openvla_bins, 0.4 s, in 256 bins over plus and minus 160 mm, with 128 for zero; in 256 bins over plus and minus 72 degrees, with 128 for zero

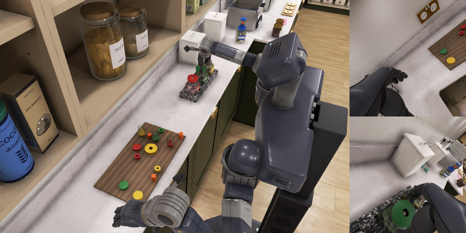R 154 -289 1656, 0 73 68, 6 -68 73, 69, tips 14 5 125, 23 88 126, 7 89 126, -9 40 66, -21 39 59. L -101 313 820, 0 73 68, 90 30 -32, 96, tips 15 12 123, 21 -106 124, 4 -106 125, -13 -107 122, -28 -104 102. Base. Camera 1047, 0 -73 -68

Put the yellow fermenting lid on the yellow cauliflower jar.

125 116 93 128 123 123 191 128 128 128 128 128 128 128 128 128 128 128 128 128 128 128 128 128 128 128 128 128 255 128 128 128 128 128 128 128 128 128 128 128 128 128 128 128 128 128 128
